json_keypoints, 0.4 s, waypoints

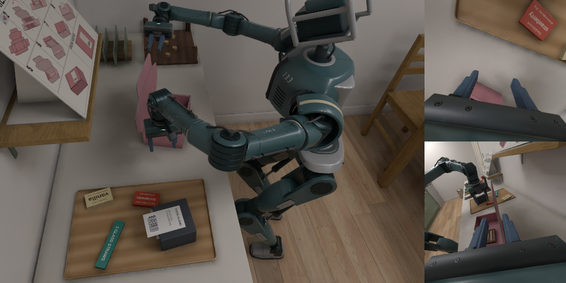R 613 -174 261, -1 97 -25, 100 1 -1, 30. L 507 204 119, 3 0 -100, 93 36 2, 68. Base. Camera 308 908 953, 3 -67 -74, -99 -11 6
{"right": {"points": [614.2, -290.3, 291.6, 588.3, -174.3, 261.8, 638.0, -174.0, 261.1]}, "left": {"points": [503.7, 203.9, 238.8, 547.9, 219.7, 119.9, 465.8, 187.6, 117.8]}, "base": [0.0, 0.0, 0.000]}

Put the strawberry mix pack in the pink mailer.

{"right": {"points": [614.7, -289.8, 292.4, 588.5, -174.2, 261.5, 638.2, -173.8, 260.8]}, "left": {"points": [512.5, 292.2, 233.3, 544.1, 327.6, 114.8, 492.6, 257.0, 112.2]}}
